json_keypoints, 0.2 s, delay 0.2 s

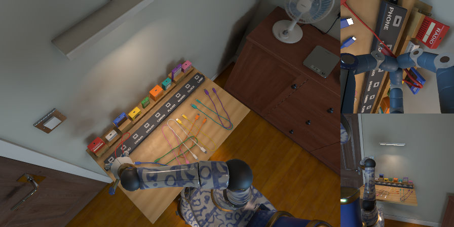R 524 260 158, 53 3 -85, 83 -19 52, 0, tips 0 -7 130, 8 3 134, -9 3 133. Base. Camera 263 214 1052, 26 -29 -92, -73 -68 0
{"arm": {"points": [460.0, 257.0, 259.9, 515.3, 262.4, 153.0, 532.4, 258.5, 163.6], "thumb": [0.0, -6.9, 130.1], "index": [8.2, 2.8, 133.6], "middle": [-8.5, 3.1, 133.4]}, "base": [0.0, 0.0, 0.000]}

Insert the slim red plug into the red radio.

{"arm": {"points": [544.0, 273.6, 252.2, 628.4, 274.4, 165.6, 647.7, 273.1, 189.8], "thumb": [0.0, 6.7, 120.1], "index": [-15.8, -9.2, 110.1], "middle": [14.0, -8.0, 110.9]}}
